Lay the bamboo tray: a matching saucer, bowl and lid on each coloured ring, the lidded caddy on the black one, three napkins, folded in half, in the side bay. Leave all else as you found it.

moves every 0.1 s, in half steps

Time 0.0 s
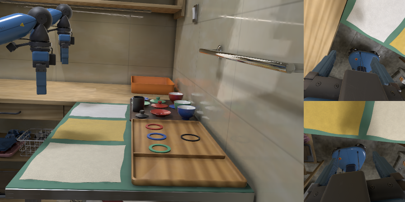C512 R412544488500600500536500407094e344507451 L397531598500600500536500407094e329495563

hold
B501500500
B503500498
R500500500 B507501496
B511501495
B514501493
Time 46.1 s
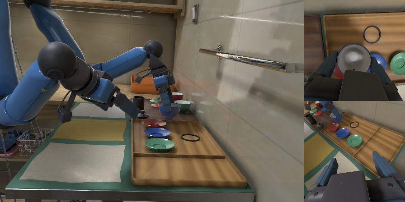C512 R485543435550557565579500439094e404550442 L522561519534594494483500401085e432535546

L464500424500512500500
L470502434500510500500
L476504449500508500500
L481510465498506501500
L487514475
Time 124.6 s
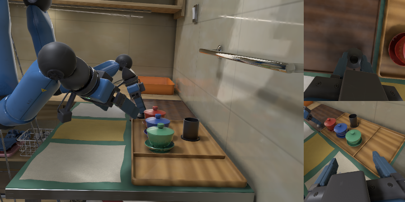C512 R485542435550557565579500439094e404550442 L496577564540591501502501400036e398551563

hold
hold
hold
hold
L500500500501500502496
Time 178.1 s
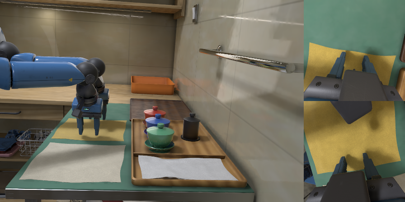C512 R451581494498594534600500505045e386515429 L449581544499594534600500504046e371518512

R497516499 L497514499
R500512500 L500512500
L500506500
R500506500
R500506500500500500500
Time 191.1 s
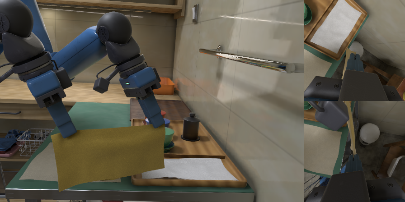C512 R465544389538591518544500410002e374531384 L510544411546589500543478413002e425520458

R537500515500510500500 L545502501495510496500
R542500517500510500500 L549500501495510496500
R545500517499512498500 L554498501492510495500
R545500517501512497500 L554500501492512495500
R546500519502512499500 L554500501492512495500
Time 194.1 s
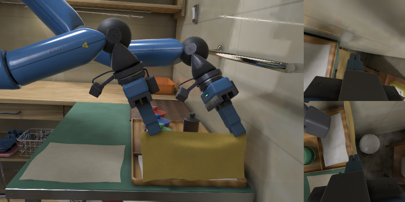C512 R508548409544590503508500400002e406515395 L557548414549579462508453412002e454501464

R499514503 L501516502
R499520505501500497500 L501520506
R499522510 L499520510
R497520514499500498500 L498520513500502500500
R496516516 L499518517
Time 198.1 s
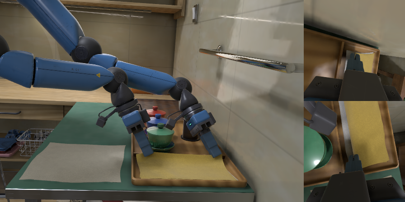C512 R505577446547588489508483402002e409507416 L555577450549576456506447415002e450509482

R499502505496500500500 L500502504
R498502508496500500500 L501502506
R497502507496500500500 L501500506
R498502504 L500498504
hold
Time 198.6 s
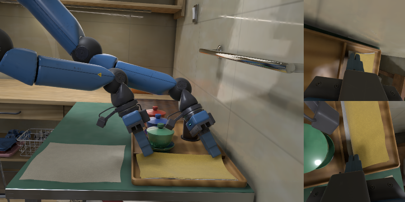C512 R505578447547587485508480402002e410505418 L555578452549576456506447415002e450509483

hold
hold
R497500499500500500514 L502500499500500500514
hold
hold
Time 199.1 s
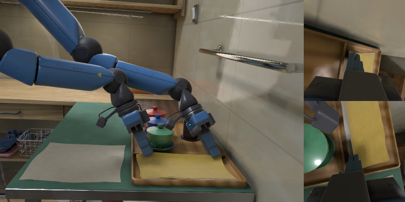C512 R505578447547587486508480402002e410505418 L555578452548576456506447415002e451509483

hold
hold
hold
hold
hold
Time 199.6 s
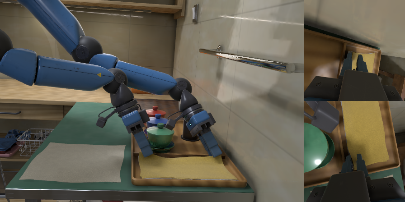C512 R504578447547587486508480402016e410505418 L555578451549576456506447415016e451509483

hold
hold
R502498499 L499498498
hold
L499500498
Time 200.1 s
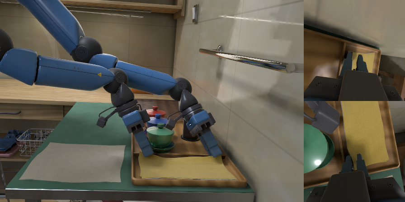C512 R505578447547587486508480402016e410505418 L555578451549576456506447415016e451509483

hold
hold
R500494504 L498492504
R498486508 L498484508502500499500
R498478508503500501500 L498478508503500501500
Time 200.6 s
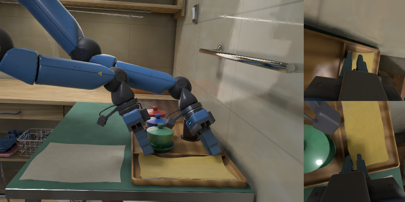C512 R505576448547587486508480402016e410505418 L555577452549576457506448415016e449510483

R497474507 L497476507503500501500
R497474502504500500500 L495474503503500501500
R495474499507500500500 L495472499503500501500
R491474493507500500500 L492472495503500501500
R489474490505500501500 L490476492503500501500
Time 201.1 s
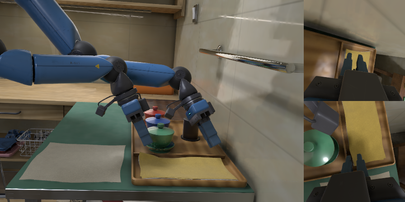C512 R503569448547588490508485401016e406509416 L554569453548577459507450414016e446513483

R489476490505500501500 L491476489
R491476489505500501500 L490476487502500499500
R491478489504500500500 L488478488504500500500
R491480489504500500500 L491478489
R492482491504500500500 L492480491
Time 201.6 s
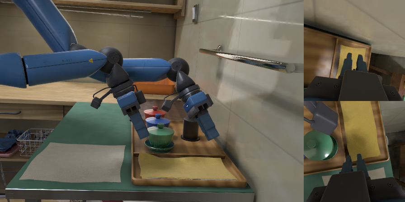C512 R501563445546588495508490401016e402514412 L551563450549578461506453412016e443515481

R493486492503500501500 L493486492
hold
L499498498
R500500500 L500500500502500499500
hold
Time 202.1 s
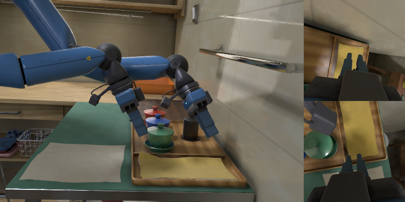C512 R500561444546589496508491401016e402515411 L550561448549578462506453412016e442516481

hold
R492496495503500501500 L492496495501500502500
R485496490503500501503 L483494491504500502503
R476496487501502502500 L476494487
R469494483502502503506 L471494482504502502506
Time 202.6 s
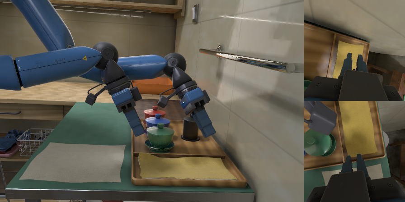C512 R497561443545589497508493401016e399517409 L547561447548580463507455411016e440517480

R463492478504500502500 L463494478507502503500
R456494473504500502510 L456492473509502504506
R448496468505500504500 L447496466512502504500
R445498463503500505504 L442496462512502504504
R441502460503502505500 L439500457513502506500
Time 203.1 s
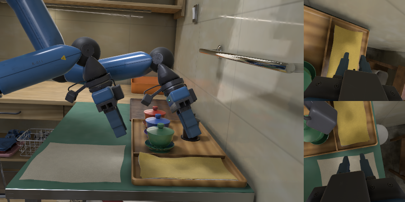C512 R484559435542591500508497400030e388524402 L534559439544584470506463407030e431522476

R439504457503502505505 L440502454513502506504
R439508457503502505500 L440506454515502505500
R441512456502502503504 L440510454515502505505
R445514458502502503500 L444512457514502503500
R447514462500500504503 L446516460512502504503
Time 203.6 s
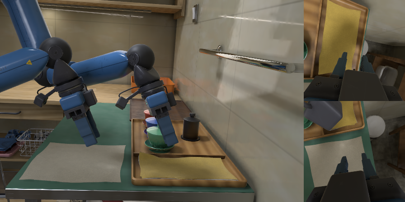C512 R467561423539592502506500400039e373530394 L517561426540590481506477403039e423525471

R453516468500500504500 L453516465512502504500
R459516473500502504503 L459514471510502506503
R466516478 L465516477508500505500
R473514481 L473514481507500503500
R478512487 L478512487505502501500
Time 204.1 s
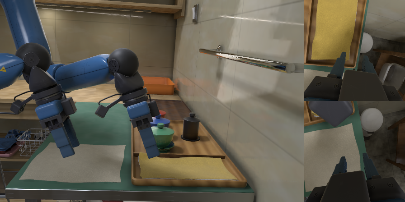C512 R457566416536593502505500400045e362533389 L507566419537592489506486401045e419526468

R486508492 L486508492
R492504495 L492504495501500502500
hold
hold
hold
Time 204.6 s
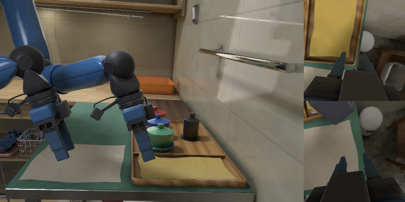C512 R455567414536593502505500400045e360533389 L505567418536593490506488401045e418526467

B498502500
B490507500
L498498501 B480514500
B471521500
L493492509499500498500 B466526500
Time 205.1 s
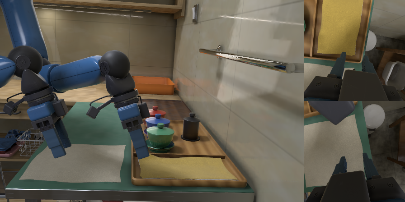C512 R450567421536593503505501400045e355533397 L500567425536593491506488401045e413526475

R495496508 B463527500
B464526500
R501502497501500502500 B468523500
B475519500
B485512500
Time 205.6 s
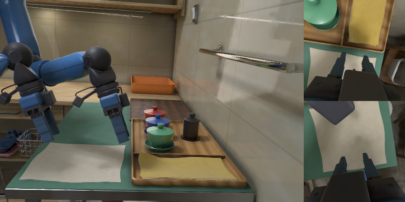C512 R436567442536593502505500400045e342533416 L486566445536593490506487401045e400526494

B494504500
L504504495
hold
hold
R499498503
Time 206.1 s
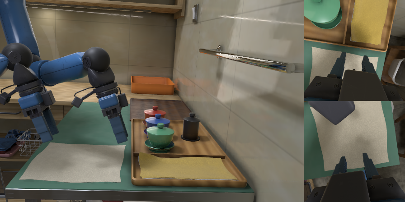C512 R436567442536593503505501400045e341533417 L486567445536593491506488401045e399526496

hold
hold
hold
R501500497
hold
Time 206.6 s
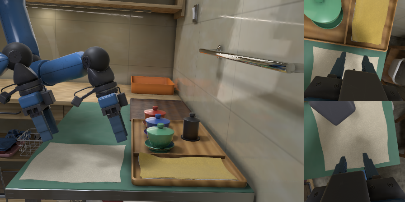C512 R435567443536593502505501400045e341533417 L485567446536593491506488401045e399526496

R498502501 L498500501
R495508503 L495506503503500501500
R492514502 L492514502508500502500
R489520502499500503500 L489522502511500503500
R489528502 L488528500513500502500
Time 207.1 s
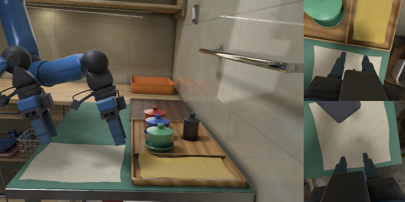C512 R434570443535594502505500400045e340533417 L484570446535594495506493400045e399526495

R489532502 L488532500513500502500
R489532502 L491532501508500502500
R492530502 L494532501
R497530502 L497532502502500499500
R498530501 L497530502
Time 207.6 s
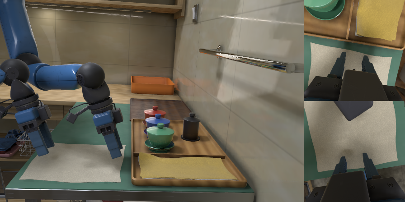C512 R432579444535594502505500400045e337533416 L482579446534594502506500400045e398525494

R500526500 L498526501
R500520500 L500520500
R500512500 L500512500
L500504500
R500506500
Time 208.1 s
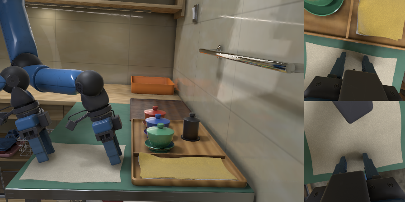C512 R432583444535594502505500400045e337533416 L482583446535594502506500400045e398526494

hold
hold
R500506500501500502495 L500504500501500502495
hold
hold
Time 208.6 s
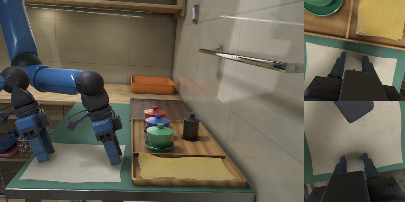C512 R432583444535594502505500400045e337533416 L482583446534594502506500400045e398525494

hold
hold
hold
R498506501500500500493 L500504500500500500494
hold
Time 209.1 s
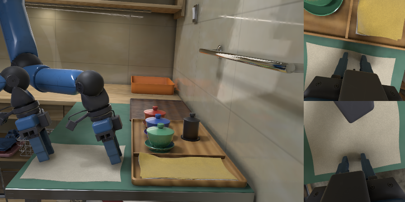C512 R432583444535594502505500400034e337533416 L482583446534594502506500400034e398525494

hold
hold
R500506500501500502494 L501504502500500500493
hold
hold
